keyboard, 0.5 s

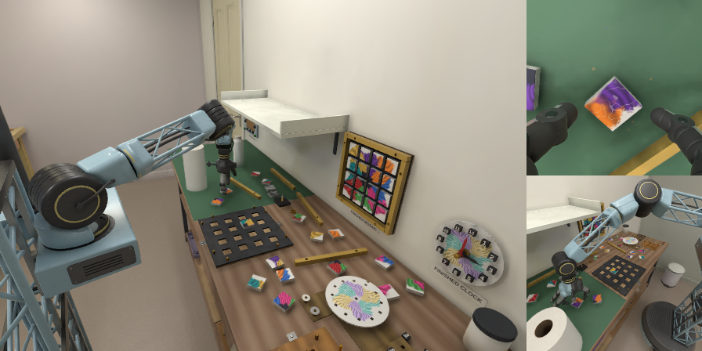R -207 718 1406, 0 100 5, 10 -5 99, 81, tips 0 -53 176, 30 125 157, 0 51 178, -30 125 157. Base. Camera 1734, 0 42 91, 100 -1 0

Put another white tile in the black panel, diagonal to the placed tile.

> f19 w1 z3
